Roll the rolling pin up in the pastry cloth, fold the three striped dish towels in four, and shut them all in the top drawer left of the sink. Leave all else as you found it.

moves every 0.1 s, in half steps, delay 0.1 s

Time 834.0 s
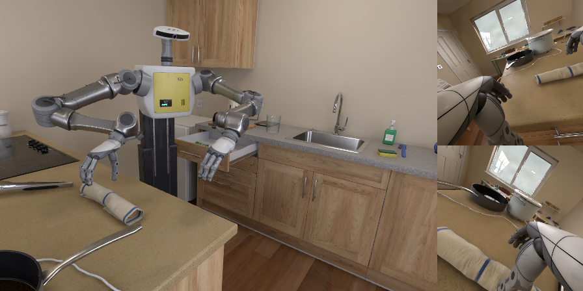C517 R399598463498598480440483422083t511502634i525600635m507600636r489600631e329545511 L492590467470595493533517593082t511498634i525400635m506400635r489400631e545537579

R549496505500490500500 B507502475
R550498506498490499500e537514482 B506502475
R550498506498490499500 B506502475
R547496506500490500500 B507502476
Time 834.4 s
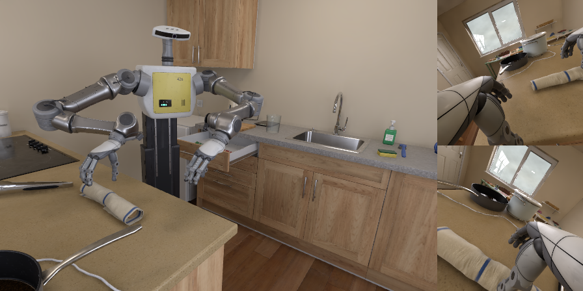C517 R399598463498598480440483422083t511502634i525600635m507600636r489600631e329549513 L482590461470595495540517590082t511498634i525400635m506400635r489400631e543537568

R546498505500490500500 B507502476
R547498504500490500500 B506502477
R546498505500490500500 B506502477
R543496505498492499500 B506502478
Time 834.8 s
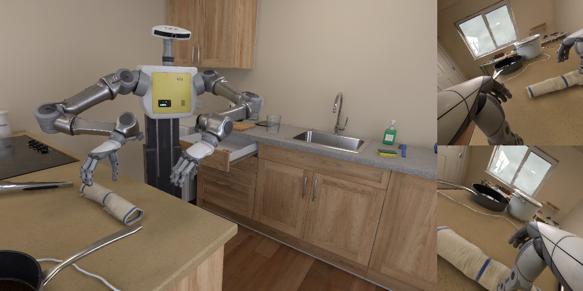C517 R399598463497598480440483422083t511502634i525600635m507600636r489600631e330553514 L472590455470595497546517587082t511498634i525400635m506400635r489400631e540537558

R540498506498492499500 B506502479
R540498506500492500500e528504482 B505502480
R539498504500492500500 B505502480
R536496504500492500500 B505501481
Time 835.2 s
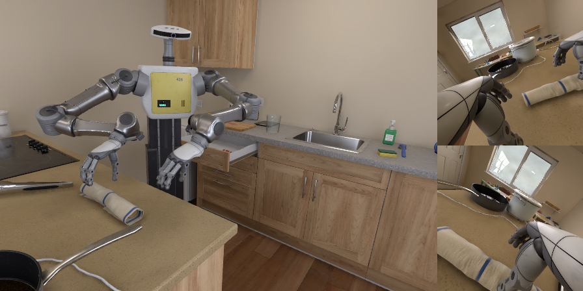C517 R399598463497598480440483422083t511502634i525600635m507600636r489600631e330555515 L462590451469595499551517584082t511498634i525400635m506400635r489400631e537537549

R536496504500492500500 B505501483
R533498505500494500500 B504501484
R530498505498494499500 B504502485
R527496505498494499500 B504501486
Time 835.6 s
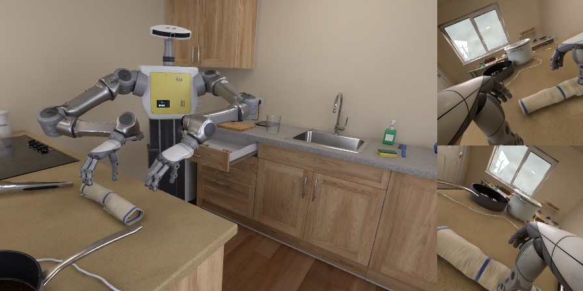C517 R399598463497598480440483422083t511502634i525600635m507600636r489600631e331557516 L454590447469595501556517581082t511498634i525400635m506400635r489400631e533537541

R526498504500494500500 B503501488
R521498503 B503501489
R519498503500496500500 B503501490
R516498503 B502501492
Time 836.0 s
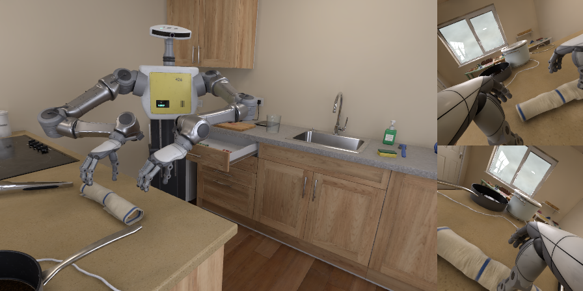C517 R399598463497598480440483422083t511502634i525600635m507600636r489600631e331558517 L448590446470595502558517579082t511498634i525400635m506400635r489400631e531537536

R513498503500498500500 B501501494
R512496505500498500500 B501500495
R509496505 B501500496
R506498502
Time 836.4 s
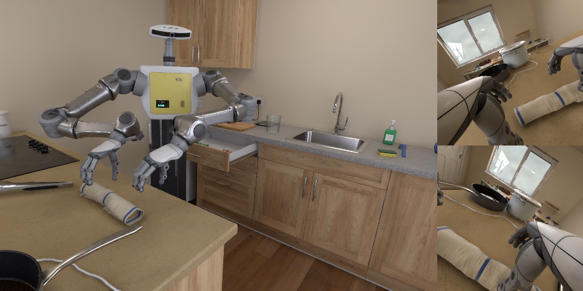C517 R399598464497598480440483422083t511502634i525600635m507600636r489600631e331559518 L446590445469595502560517578082t511498634i525400635m506400635r489400631e530537534

hold
hold
hold
hold
hold
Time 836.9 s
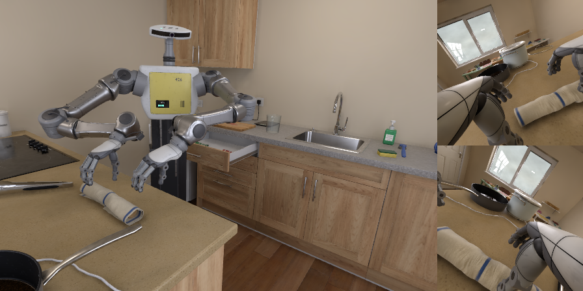C517 R399598464497598480440483422083t511502634i525600635m507600636r489600631e331559518 L445590445469595502560517578082t511498634i525400635m506400635r489400631e529537533

R487498518497500497500 L469504508
R473498532495498493500 L439512513
R463500537497498492500 L423516516
R464502535495500493500 L429516515
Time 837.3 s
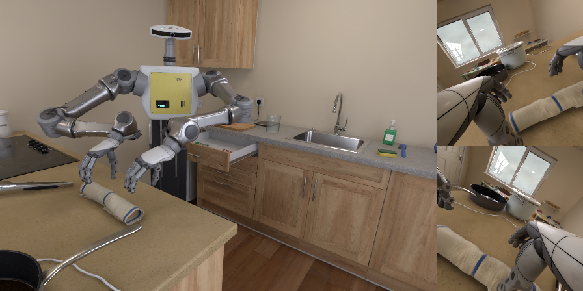C517 R396598467501598478440483422083t511502634i525600635m507600636r489600631e327559521 L437592446469595503560517578082t511498634i525400635m506400635r489400631e526538532

R471504530495500493500 L437516512501500498500
R478504526495498493500e462490528 L447518510
R480504523495498493500 L455518509
R483506520495498493500 L467518508
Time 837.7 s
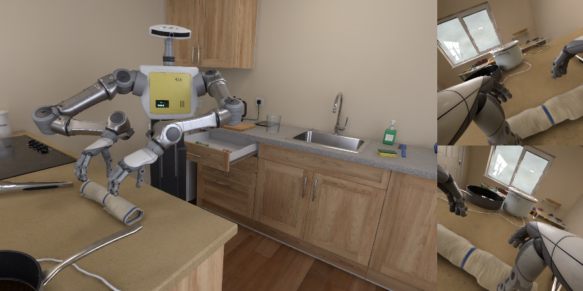C517 R390599473506597475440483422083t511502634i525600635m507600636r489600631e318558528 L424596448470595504560516578082t511498634i525400635m506400635r489400631e516542530

R490506515497500492500 L476518506500502500500
R494506510497500495500 L487520502
R499510504498500496500 L492522501
R502514501 L498522499
